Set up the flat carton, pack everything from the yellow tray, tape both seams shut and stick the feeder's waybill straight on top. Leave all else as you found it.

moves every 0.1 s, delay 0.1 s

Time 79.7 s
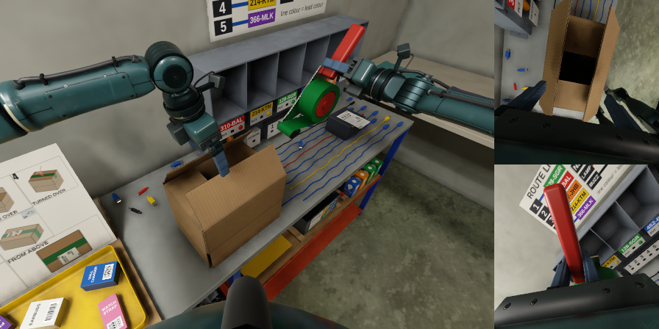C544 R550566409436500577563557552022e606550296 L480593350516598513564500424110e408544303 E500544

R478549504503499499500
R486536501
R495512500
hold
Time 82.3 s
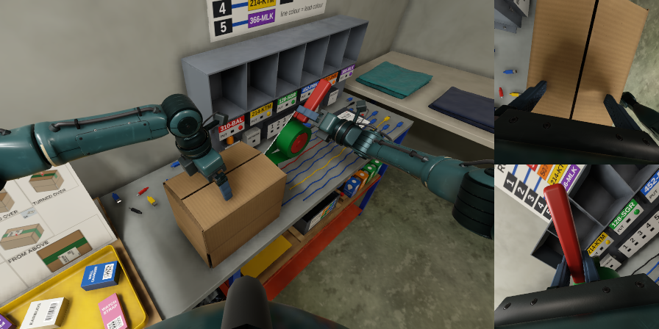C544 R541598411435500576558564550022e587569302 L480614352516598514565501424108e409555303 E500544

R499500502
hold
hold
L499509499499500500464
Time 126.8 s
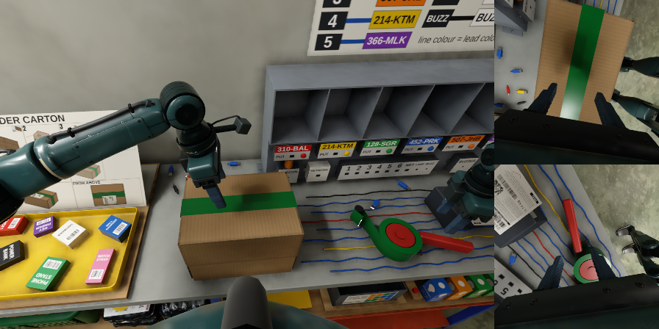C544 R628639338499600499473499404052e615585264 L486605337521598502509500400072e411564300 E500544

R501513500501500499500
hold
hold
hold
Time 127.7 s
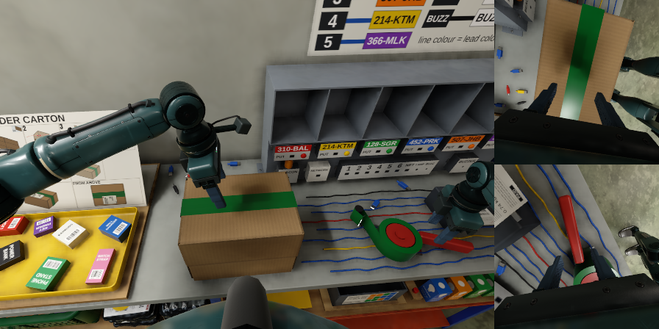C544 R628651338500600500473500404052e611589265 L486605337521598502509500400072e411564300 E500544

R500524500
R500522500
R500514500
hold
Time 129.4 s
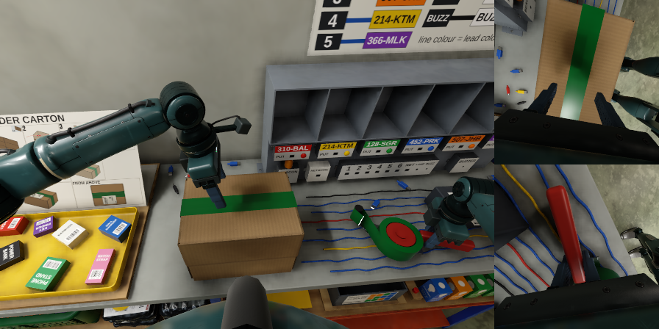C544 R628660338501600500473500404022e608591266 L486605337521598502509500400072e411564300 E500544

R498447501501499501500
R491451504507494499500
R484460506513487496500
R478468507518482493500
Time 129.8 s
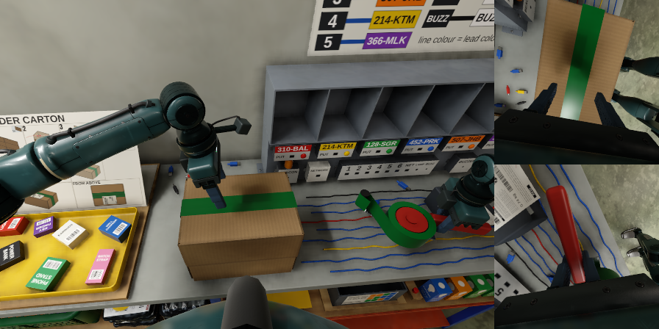C544 R626641339503600507479508403022e614587261 L486605337521598502509500400072e411564300 E500544

R475471509520481493500
R473472510520480493500
R473472510520480493500
R473472509520480493500
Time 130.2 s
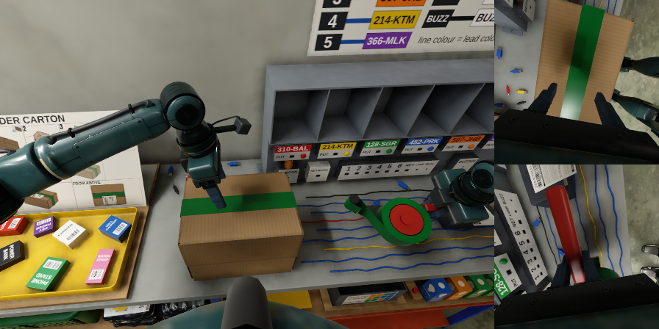C544 R615627343509591541513540409022e620587247 L486605337521598502509500400072e411564300 E500544

R472472509520480494500 L500501500
R473471509520480493500 L500505500
R472471508520480493500 L500511500
R472472507520480493500 L500513499
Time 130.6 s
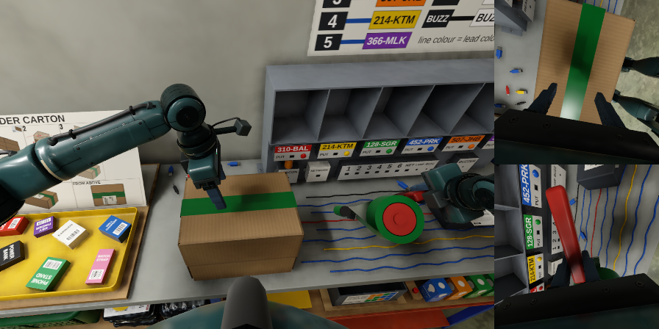C544 R605617346505576565540558429022e621586240 L486606337521598502509500400072e411565300 E500544

R472475507520481493500 L500513499
R473481507523486495500 L500512500
R474489506526492499500 L499511500
R476496505528497502500 L499510500
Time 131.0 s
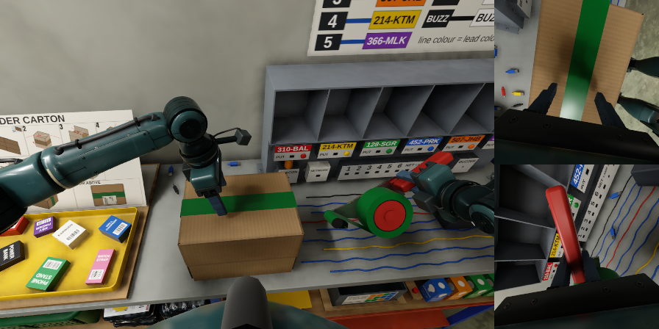C544 R593608349493551586559571462022e620587232 L486612337521598502509500400072e411567299 E500544

R478500504529499503500 L500509500
R478502503529499504500 L500508500
R478503501527499504500 L500507500
R480504499517500503500 L500504500
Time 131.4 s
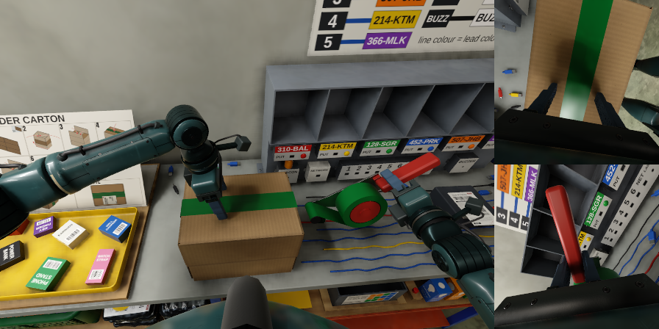C544 R583608351491506599557582500022e596607222 L486616337521598502509500400072e411569298 E500544

R483505499507500502500
R489503500 L500502499
hold
hold
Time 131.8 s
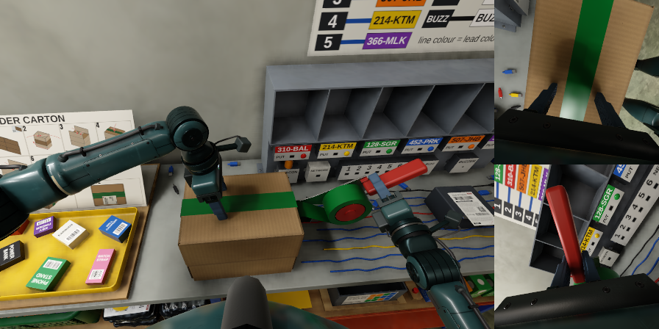C544 R578610351491500600556583505022e590610221 L486616337521598502509500400072e411569298 E500544

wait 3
L500504499
L501506499
R500499500 L501507499
L501508499
hold
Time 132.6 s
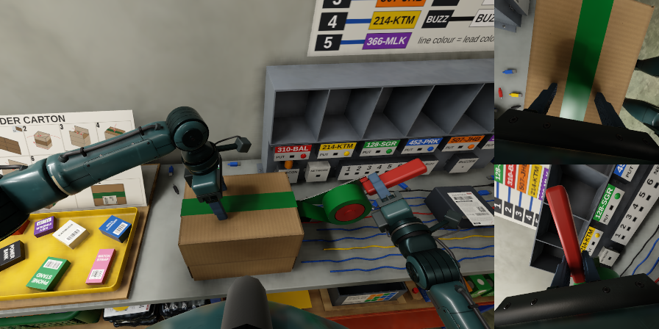C544 R578610351491500600556583505022e590610221 L487616337521598502509500400072e411569299 E500544

hold
R499500500
R497499500 L501509499
R495499500
R495500501
R495500501
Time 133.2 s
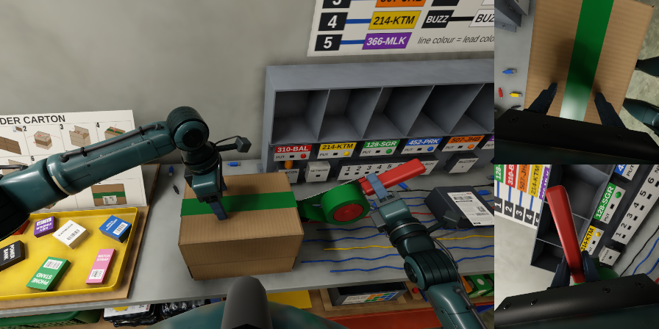C544 R577610351491500600556583505022e589610221 L486616337521598502509500400072e411569299 E500544

R495500500
R501500501 L501508499
hold
R501500501
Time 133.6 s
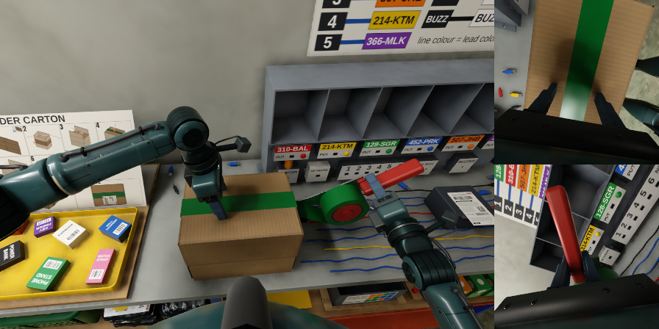C544 R577610351491500600556583505022e589610221 L486616337521598502509500400072e411569299 E500544

hold
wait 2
R497499501
R495499501500500502500
R494498501
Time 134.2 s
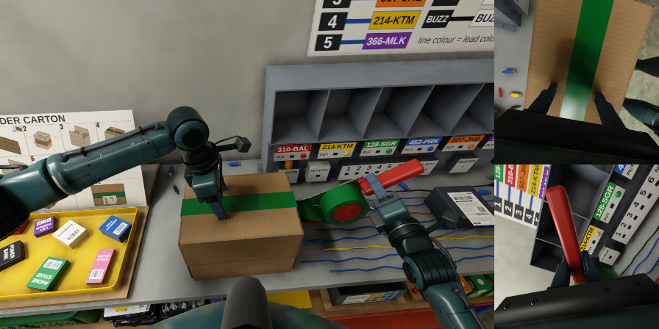C544 R577610351491500600557582505022e588611221 L486616337520598502509500400072e411569299 E500544

R494497500
R494496500500499503500
R496495500
hold
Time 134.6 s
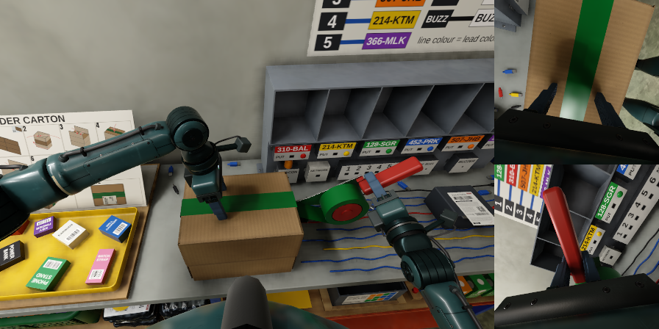C544 R576609351491500600557582505023e587611221 L486616337520598502509500400072e411569299 E500544

hold
R497499501
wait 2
R498501500500500504500
R499504501500500506500
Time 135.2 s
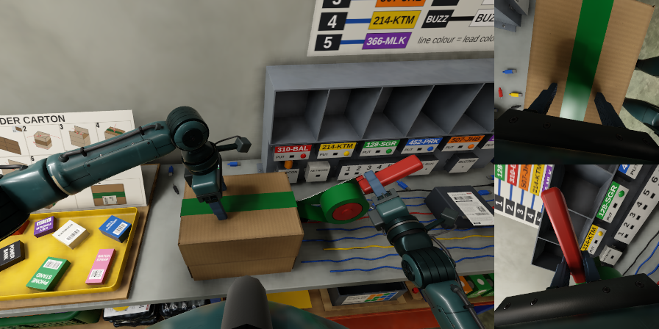C544 R575608351491500600557582505023e588611221 L486616337520598502509500400072e411569299 E500544

R500505501500499507500
R499505501500499506500
R499505501499500506500
R499505500499500506500
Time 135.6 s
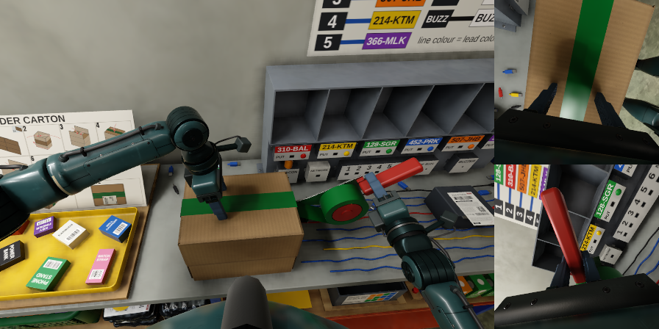C544 R576610351491500600553585505023e588611221 L486616337520598502509500400072e411569299 E500544

R499505501500499507500
R499505501500499507500
R499504501499499506500
R498502500499500506500
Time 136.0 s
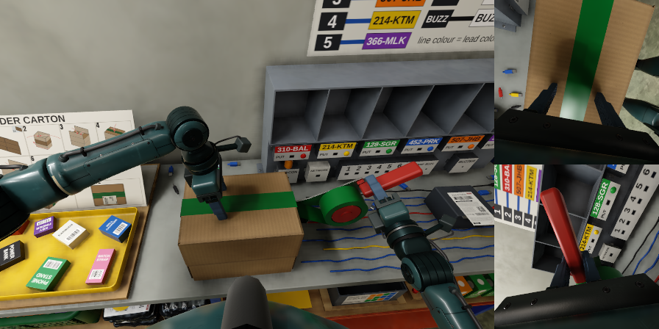C544 R577612351491500600548588505023e588611222 L486616337520598502509500400072e411569299 E500544

R498496500
R497490500
R497486501500499503500
R497485501
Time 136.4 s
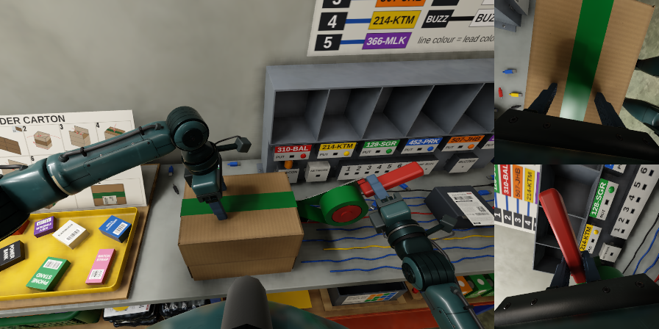C544 R577610351491500600546588504024e588611221 L486616337520598502509500400072e411569299 E500544

R498485501
R498486500
R498490500
hold
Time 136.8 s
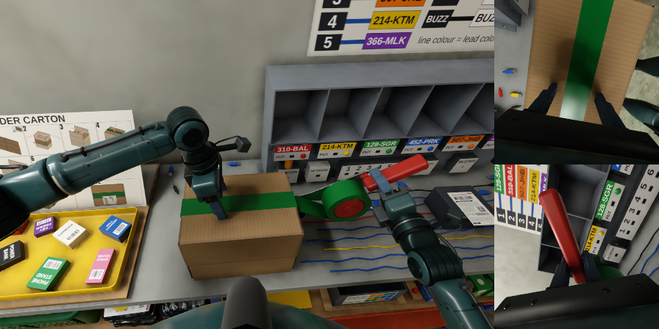C544 R577605351491500600546589504024e589610222 L486616337520598502509500400072e411569299 E500544

hold
hold
R497494501
R497488501
R496484501500499502500
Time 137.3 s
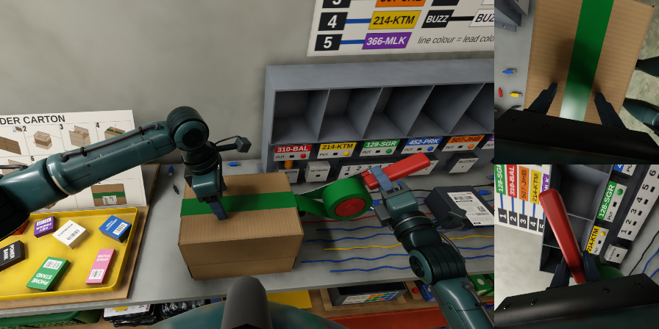C544 R577603351491500600546588504024e590610222 L486616337520598502509500400072e411569299 E500544

R496484500501499501500
R495483500501500499500
R494483500501500496500
R493483500501499495500
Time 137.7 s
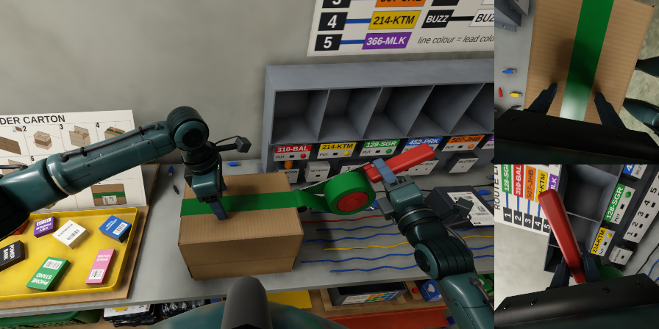C544 R576597351491500600550586505024e590610223 L486616337520598502509500400072e411569299 E500544

R494484500501499494500
R494483500501500494500
R495483501501500493500
R493483501501500492500
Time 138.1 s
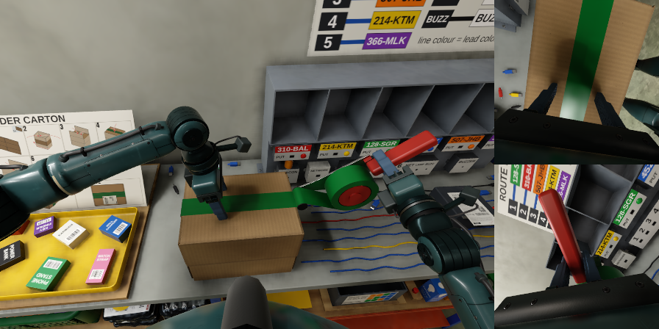C544 R574591351490500600558582506024e591610224 L486616337521598502509500400072e411569299 E500544

R492484500501500491500
R488483499501500490500
R486482499501500489500
R485482500502500489500e502500511
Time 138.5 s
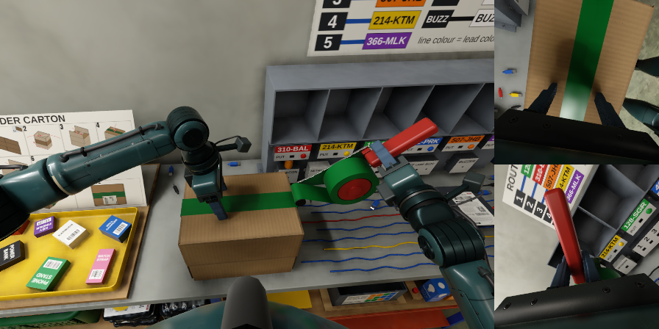C544 R571584350490500600568573507022e591610227 L486616337521598502509500400072e411569299 E500544

R485482500502500489500e503499512
R485482499501500489500e503500513
R484483499501500489500e502500514
R483484499501499489500e500500514
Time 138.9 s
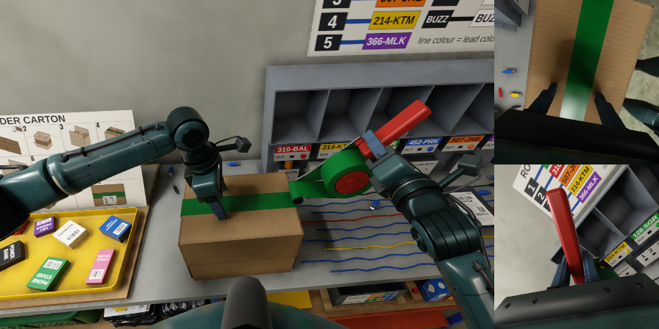C544 R563575350491500600581558508022e592610234 L487616337521598502509500400072e411569299 E500544

R482485499502499488500e498501515
R481488499502500488500e496502515
R480490499501500489500
R479491499501500489500
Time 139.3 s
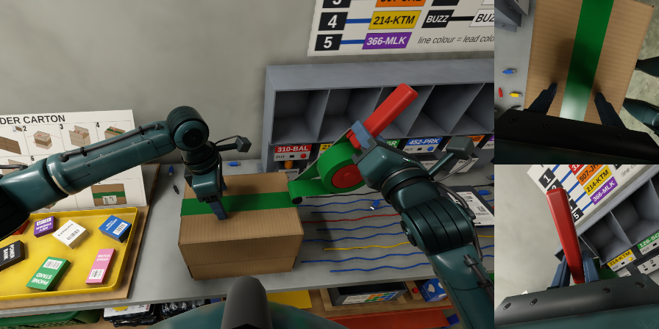C544 R557570349490500600589544509022e592610238 L486616337521598502509500400072e411569299 E500544

R478491499501500488500
R478491499501500488500
R480491499501499489500
R488494500501499493500
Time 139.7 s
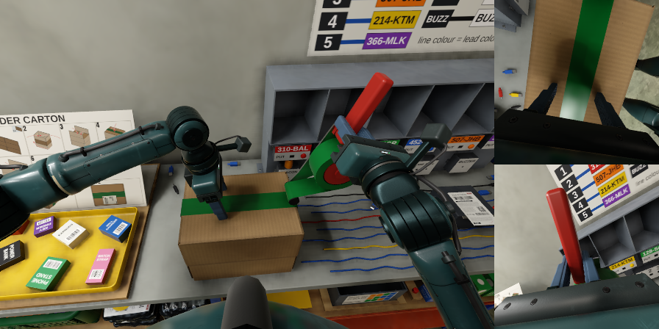C544 R546566348491500600596526509022e588611247 L487616337521598502509500400072e411569299 E500544

hold
hold
hold
hold
hold
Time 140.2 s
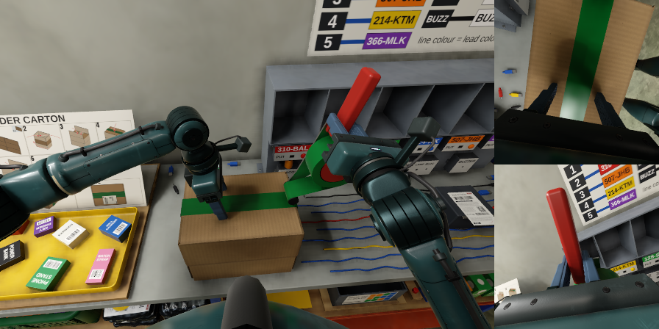C544 R544565348490500599597522510022e588611248 L487616337521598502509500400072e411569299 E500544

R500501502
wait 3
R500501501
R500503501
R500505500
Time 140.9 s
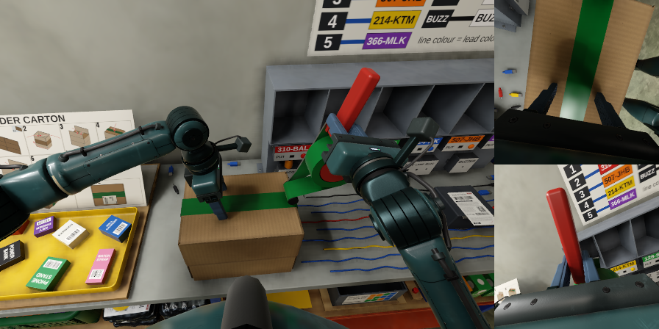C544 R544565348490500599597522510022e588611248 L487616337521598502509500400072e411569299 E500544

R500506500
R500506501
R500505501
R500505501
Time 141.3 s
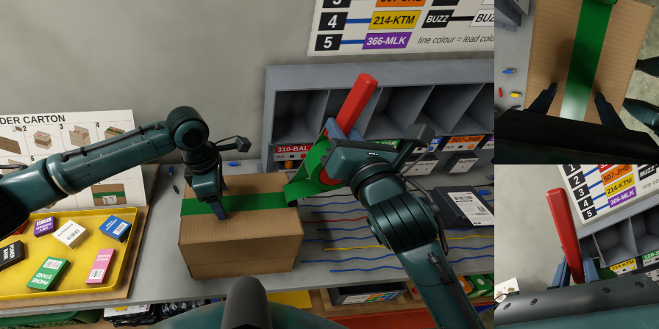C544 R544568348490500599597522510022e587612245 L487616337521598502509500400072e411569299 E500544

R500500501500500500500
L501509499
R500499501500500498500
hold
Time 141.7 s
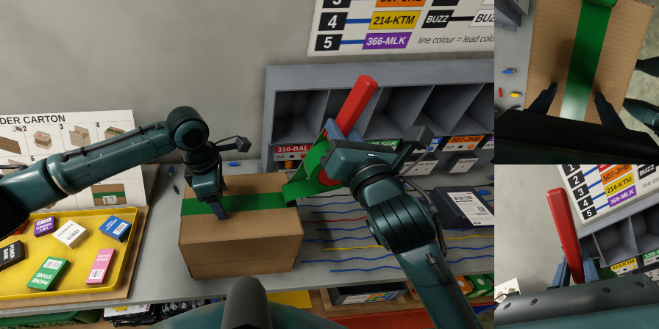C544 R544568348490500599597523510022e587612245 L487616337521598502509500400072e411569299 E500544

hold
hold
R500502501500501500500
R499505500499501501500
R496510500499501507500
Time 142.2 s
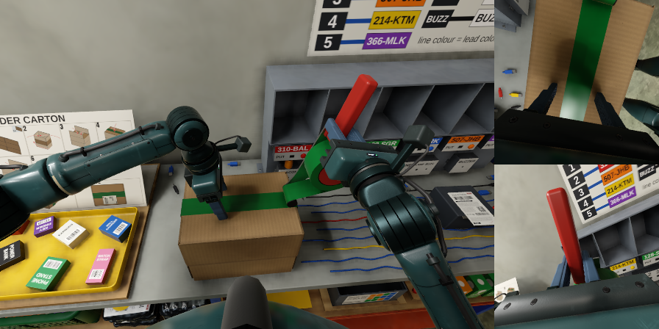C544 R544568348491499600597522509022e586612245 L487616337521598502509500400072e411569299 E500544

R495516501498500512500
R504522502497500516500
R516526503497500517500
R524528504498500518500
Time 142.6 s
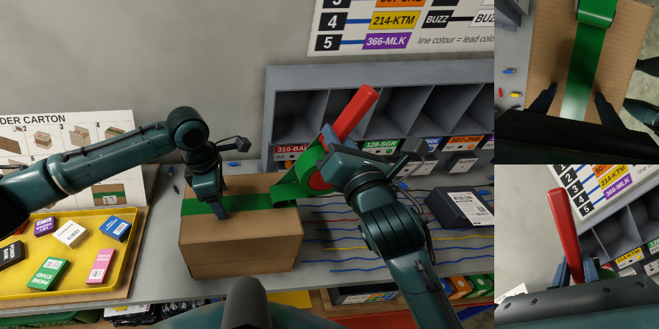C544 R545573348491500600590543508022e580615237 L487616338521598502509500400072e411569299 E500544

R525528504497500518500
R525528503497500518500
R525527503498500519500
R523528503498500519500
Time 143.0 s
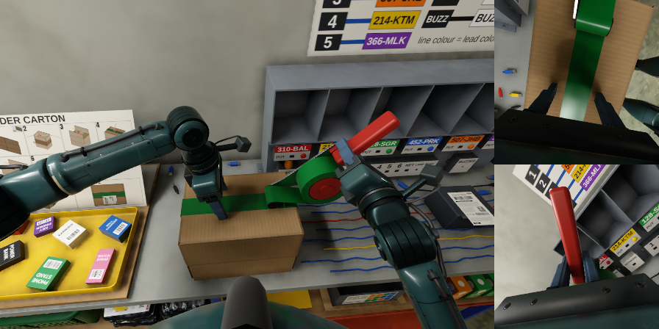C544 R554583349491500600576565507023e580614229 L487616337521598502509500400072e411569299 E500544

R519527503498500517500
R511518502498500510500
R504508501
hold
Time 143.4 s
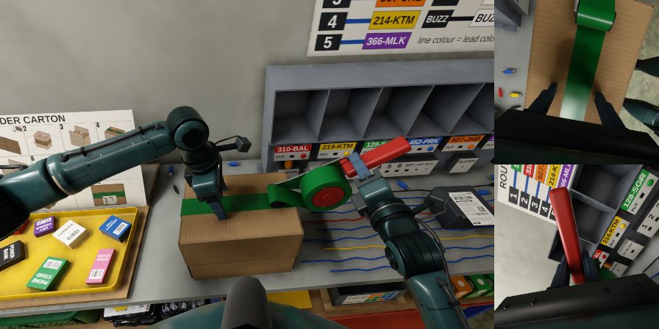C544 R561593350490500600557582506022e580614224 L486616338521598502509500400072e411569299 E500544

hold
R501492501500500497500 L501499499
R502483501500500495500 L501488499
R505477501501500495500e516496509 L499479500
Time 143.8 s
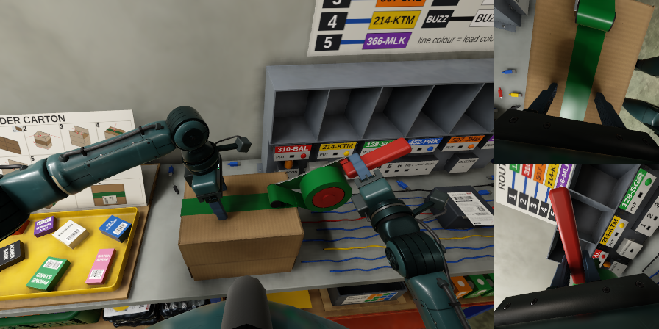C544 R562591349490500600558581505022e582613225 L487615337520598502509500400072e411569299 E500544

R508479500499500497500e521493510 L493478499500499498500
R520489499488500499500 L479487497500499491500
R533501498477501499500 L465496497501500483500
R542507496471501499500 L455502496502500479500
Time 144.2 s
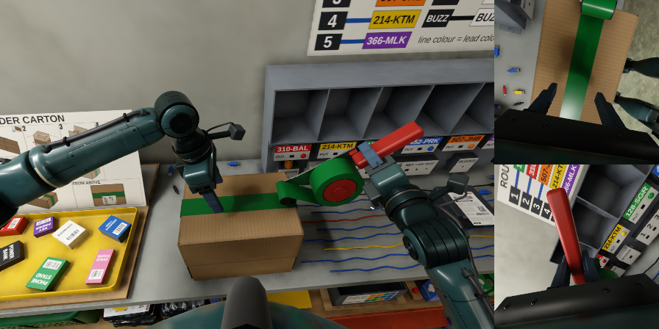C544 R568586349490513599562578496022e599607230 L481608336529596502510499400072e400568292 E500544

R545511495469502499500 L452504495502500478500
R546515495469504501500 L450505495502500477500
R545520494471508503500 L449505496501500477500
R541528493474514507500 L448505496501500478500
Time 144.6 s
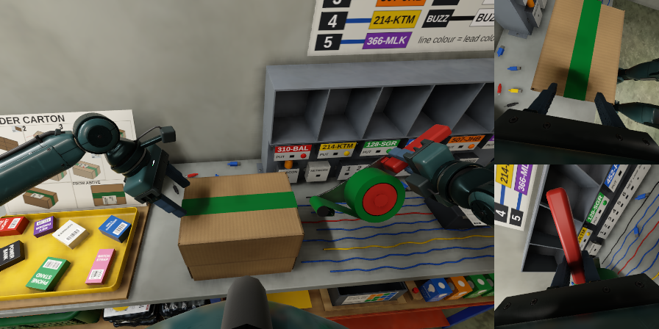C544 R587591347494554584562568461022e618591238 L460610334558581505509499400072e381569270 E500544

R538535493477520509500e504494513 L452504496502500480500
R535539493478522510500 L469502498502499487500
R534539493478522510500
R533539492478522510500
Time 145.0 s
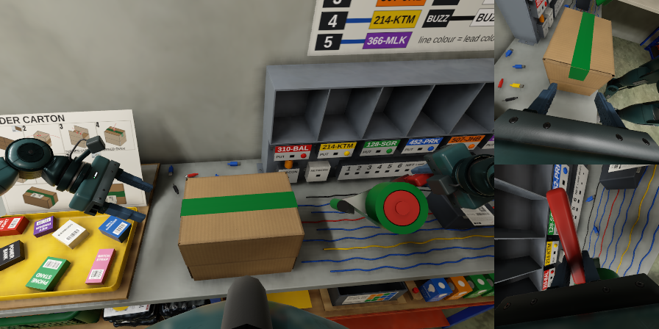C544 R602606345505579562538555426022e618589244 L444610333575565507510499401072e376567259 E500544

R533539492478523510500 L501500500500501500500
R532537491478522510500
R531536491479522510500
R531536491479522510500
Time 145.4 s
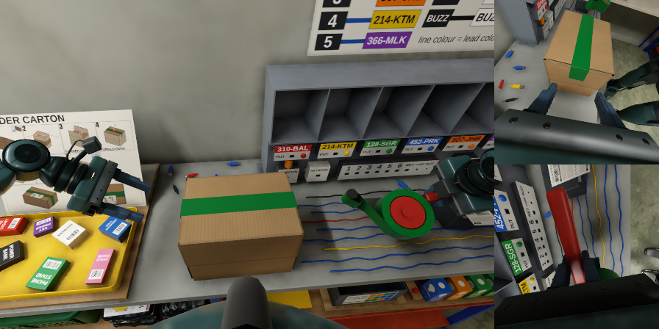C544 R616623341508595531504531405022e616590253 L444610333575565507509499400072e376567260 E500544

R529537492480521510500
R523541493483517508500
R516545495488512506500
R508549497
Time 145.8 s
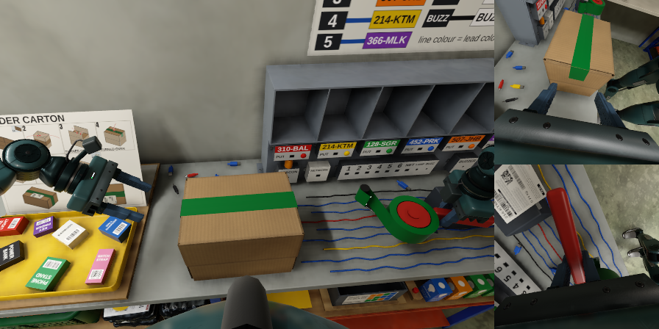C544 R627640338501600502475503403022e611590264 L444610333575565507509499400072e376567260 E500544

R502547499499501501500
R500536500
R499522501
R499515501501500501500
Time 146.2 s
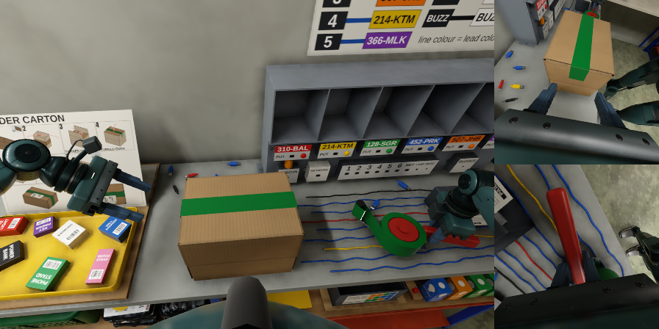C544 R628658338501600499472499404022e606592267 L444610333575565507509499400072e376567260 E500544

R500513500
R500508500
hold
hold
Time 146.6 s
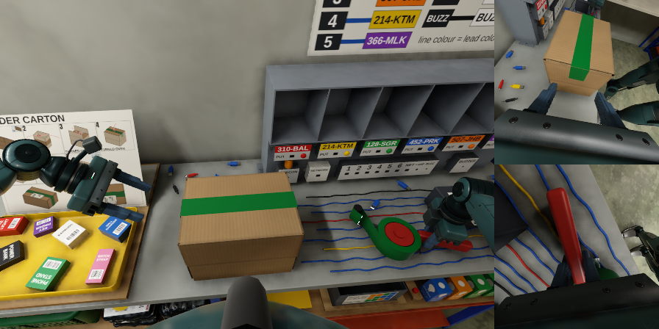C544 R628663338499600500472500404022e605593268 L444610333575565507509500400072e376568260 E500544

R499501499499500500530
hold
hold
hold
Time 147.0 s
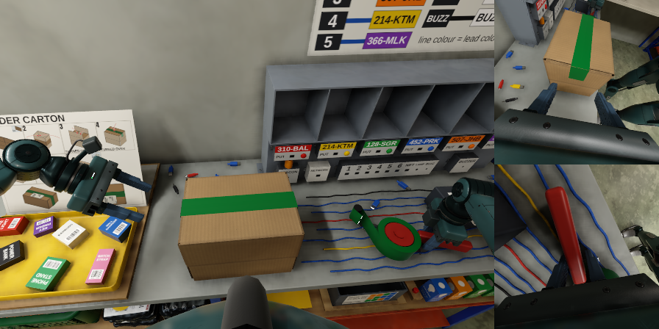C544 R628663338499600500472499404041e605593268 L444610333575565507509499400072e376568260 E500544

hold
hold
hold
R500495500
R500486500
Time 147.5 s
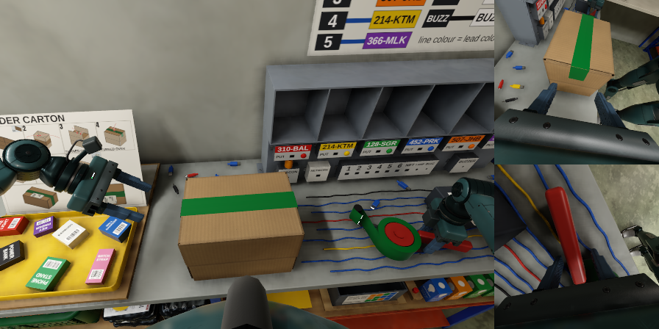C544 R628663338499600499472499404052e605593268 L444610333575565507509499400072e376568260 E500544

R501470500
R500455500
R500444500e517487493
R500443500
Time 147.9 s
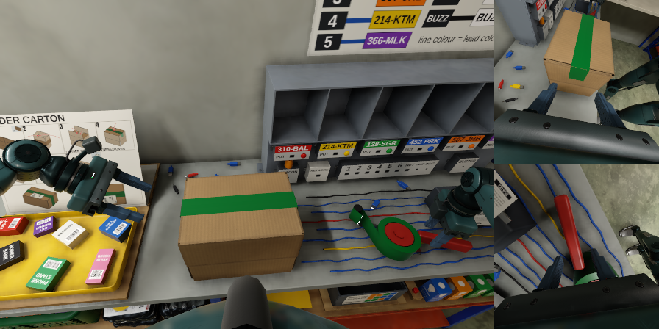C544 R628651338499600500472500404052e608591266 L444610333575565507509499400072e376568260 E500544

R500463500
R500486500
hold
hold
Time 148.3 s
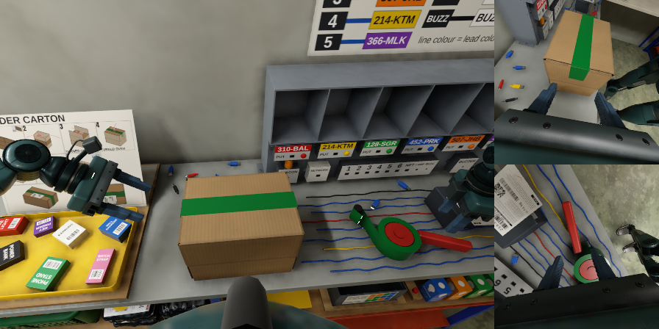C544 R628635338499600500472500404052e613587265 L444611333575565507509499400072e376568260 E500544

hold
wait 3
R499500499
hold
R500500500
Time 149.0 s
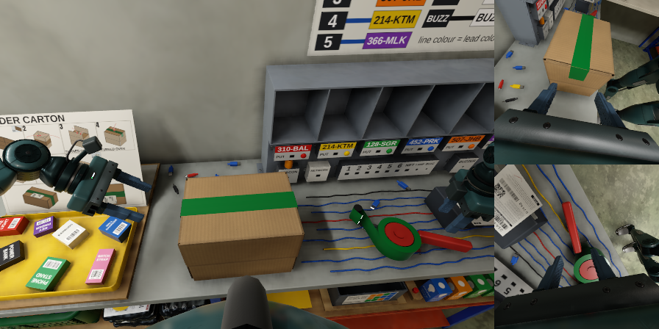C544 R628635338499600499472499404052e613588265 L444610333575565507509499400072e376568260 E500544

hold
R493498502505494501500 L500500500500500500478
R479495505514485505500
R469492506520479508500
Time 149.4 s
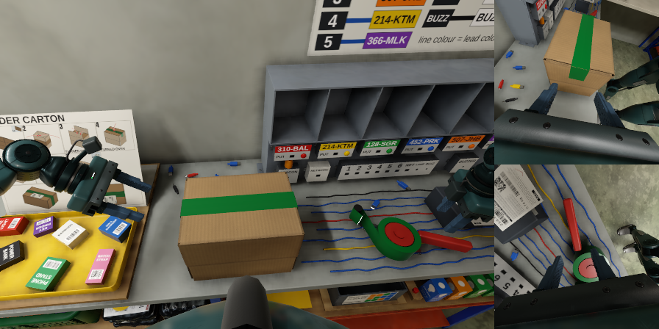C544 R624634339496600508481507402052e613589260 L444611333575565507509499400060e376567260 E500544

R465491507522476508500
R465490507522476508500
R464490507522476509500
R464489506522476509500
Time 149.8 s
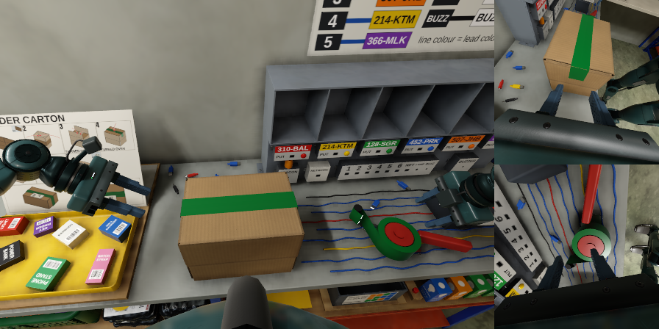C544 R612631341480592532509535407052e613593251 L444610333575565507509499400050e376568260 E500544

R464489505522476509500
R464488505522476509500
R465488504522476509500
R465488503522476509500
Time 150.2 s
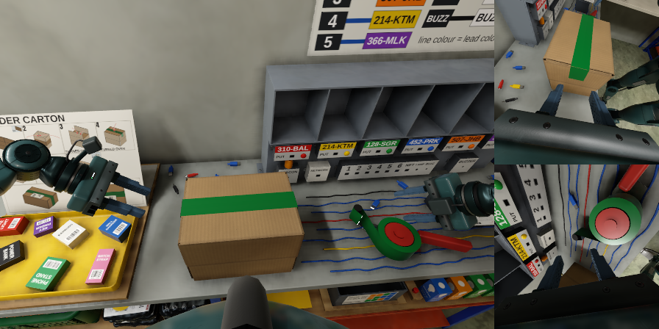C544 R595625344451572549534568434052e609599244 L444610333575565507509499400050e376568260 E500544

R464488502522476509500
R464487502523476508500 L503504500500500497500
R465487501523476508500 L507511500501499493500
R465488500522476508500 L510517500501499490500
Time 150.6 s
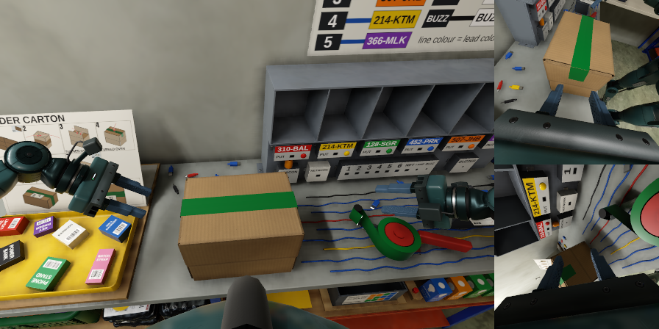C544 R580620344427548548540588474052e602603245 L446612333578562507510500400050e377569259 E500544

R465487500522475509500 L511518500501500488500e507515500
R466488499522475509500 L511518501501500488500
R467488499522476508500 L511518501501500488500
R467488498522476508500 L510518500501500488500
